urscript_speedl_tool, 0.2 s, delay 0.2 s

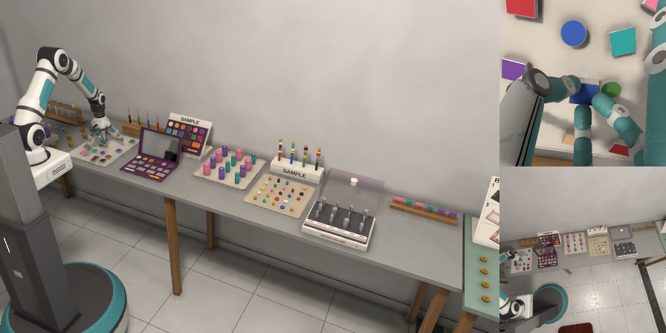R -769 1155 1984, 0 100 1, -43 -1 90, 19, tips 0 -17 147, 95 -31 143, 10 14 147, -10 15 147, -92 -30 144. Base. Camera 1219, 2 55 84, 100 -4 0

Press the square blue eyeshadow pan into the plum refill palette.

speedl(in_tool([-0.116, -0.246, -0.003, 0.01, 0.00, 0.05]), a=5)
rq_move(248)
set_thumb([0.000, 0.000, 0.000])
set_index([0.000, 0.000, 0.000])
set_middle([0.000, 0.000, 0.000])
set_ring([0.000, 0.000, 0.000])
set_little([0.000, 0.000, 0.000])
set_base([0.000, 0.000, 0.00])
